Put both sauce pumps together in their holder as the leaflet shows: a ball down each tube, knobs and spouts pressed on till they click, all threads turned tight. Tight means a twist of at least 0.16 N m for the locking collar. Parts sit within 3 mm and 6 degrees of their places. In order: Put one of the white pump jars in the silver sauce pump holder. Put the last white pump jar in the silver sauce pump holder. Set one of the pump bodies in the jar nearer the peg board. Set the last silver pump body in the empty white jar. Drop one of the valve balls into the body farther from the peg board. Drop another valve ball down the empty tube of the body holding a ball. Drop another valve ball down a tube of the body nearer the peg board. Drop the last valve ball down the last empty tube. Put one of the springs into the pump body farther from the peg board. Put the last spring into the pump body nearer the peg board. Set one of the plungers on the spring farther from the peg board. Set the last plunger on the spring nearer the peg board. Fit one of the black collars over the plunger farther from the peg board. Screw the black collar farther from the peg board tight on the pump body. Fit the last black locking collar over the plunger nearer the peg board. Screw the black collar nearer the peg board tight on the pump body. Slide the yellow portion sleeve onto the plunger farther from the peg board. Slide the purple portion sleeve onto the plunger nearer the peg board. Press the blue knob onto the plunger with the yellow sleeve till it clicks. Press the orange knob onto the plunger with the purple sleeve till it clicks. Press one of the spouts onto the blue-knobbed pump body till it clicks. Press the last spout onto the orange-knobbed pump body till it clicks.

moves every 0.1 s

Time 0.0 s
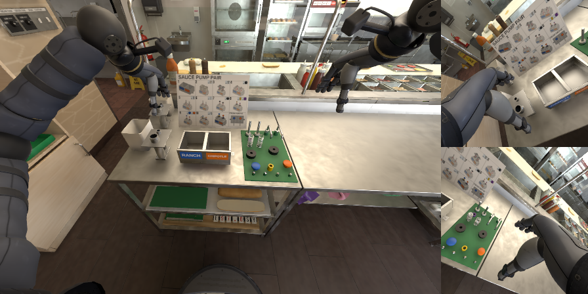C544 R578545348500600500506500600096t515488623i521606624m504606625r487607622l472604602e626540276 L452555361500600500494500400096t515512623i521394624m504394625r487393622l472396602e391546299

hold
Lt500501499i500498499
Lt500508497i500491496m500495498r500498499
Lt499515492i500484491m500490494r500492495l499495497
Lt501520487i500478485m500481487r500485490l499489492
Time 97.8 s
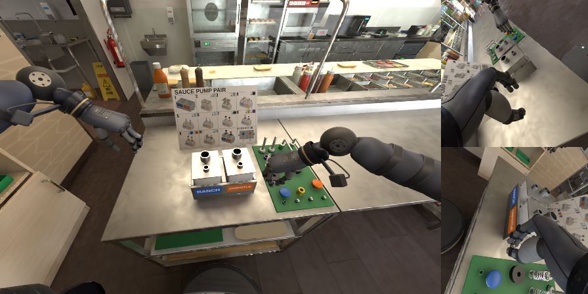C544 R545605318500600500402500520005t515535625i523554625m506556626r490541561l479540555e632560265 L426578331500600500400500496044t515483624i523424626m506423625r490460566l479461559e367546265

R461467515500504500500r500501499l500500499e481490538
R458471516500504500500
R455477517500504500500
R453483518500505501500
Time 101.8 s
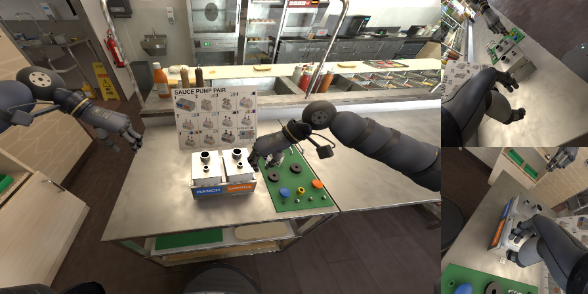C544 R539597325500600501400500499020t514529624i524564626m507564626r490540566l479540560e622559281 L426578331500600500400500496044t515483624i523424626m506423625r490460566l479461559e367546265

R544521486499490500500e521502469
R544521486499490499500
R544521486500490499500
R544522486500490500500
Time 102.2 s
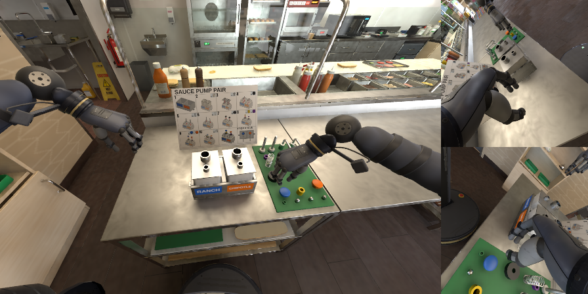C544 R556605319500600501401500486020t514529624i524564626m507564626r490540566l479540560e631560267 L426578331500600500400500496044t515483624i523424626m506423625r490460566l479461559e367546265

R544523487499490500500
R538524488499491499500
R529526491500493499500 L500500500
R518526494500495500500
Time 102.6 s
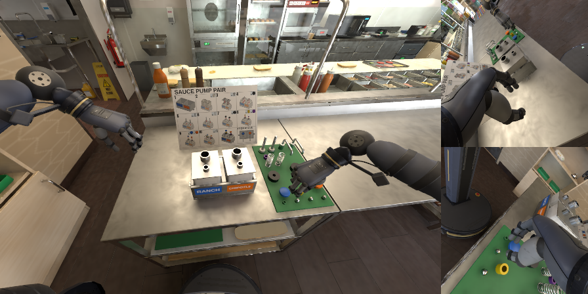C544 R573617313500600500404500472020t514529624i524564626m507564626r490540566l479540560e635562257 L426578331500600500400500496044t515483624i523424626m506423625r490460566l479461559e367546265

R509522497
R503515499
hold
hold
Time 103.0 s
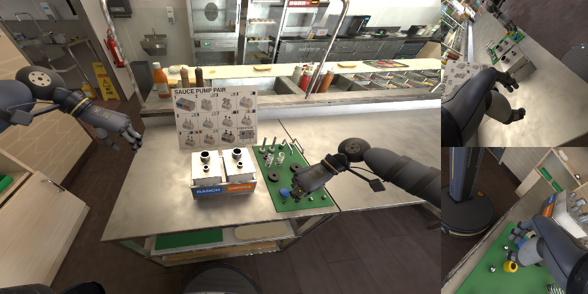C544 R575622313500600500404500471020t514529624i524564626m507564626r490540566l479540560e635563256 L426578331500600500400500496044t515483624i523424626m506423625r490460566l479461559e367546265

R499500500
hold
R500504500
R500511500
